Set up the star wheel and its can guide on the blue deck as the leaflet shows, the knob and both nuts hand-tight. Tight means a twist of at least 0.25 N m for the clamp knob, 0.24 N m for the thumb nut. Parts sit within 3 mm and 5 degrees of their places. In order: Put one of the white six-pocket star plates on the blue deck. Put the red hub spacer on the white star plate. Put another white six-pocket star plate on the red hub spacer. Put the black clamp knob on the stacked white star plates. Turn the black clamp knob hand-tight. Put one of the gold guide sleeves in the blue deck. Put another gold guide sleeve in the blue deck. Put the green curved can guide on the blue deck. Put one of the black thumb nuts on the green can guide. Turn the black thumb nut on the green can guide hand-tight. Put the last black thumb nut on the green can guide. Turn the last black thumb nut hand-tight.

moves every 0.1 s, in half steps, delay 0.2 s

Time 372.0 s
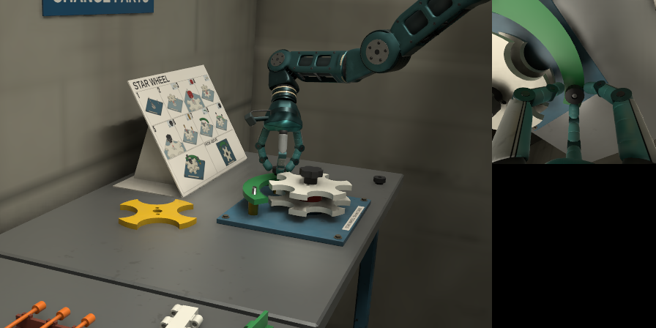C515 R525600622499600500499500600034t500475652i522513653m478513653e577527602

Ri499499499m501499499
Rt500505498i492495497m508495497
Rt500517491i476486486m524486486
Rt500528483i464479473m536479473
Rt500530481i461477468m539478468
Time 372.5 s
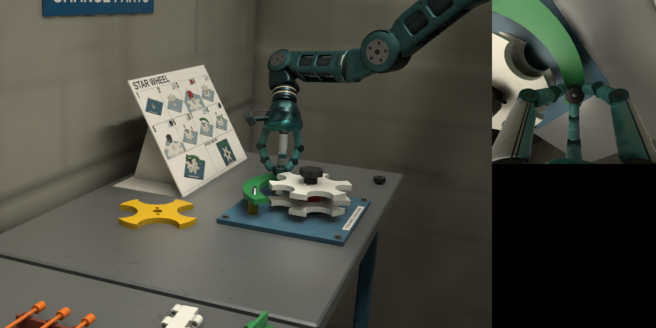C515 R525600622499600500499500600028t500479652i520512653m481511653e577527602

hold
hold
R498498503500516500500
R498498503500534500500
R498498503500544500500
R500498504500544500500
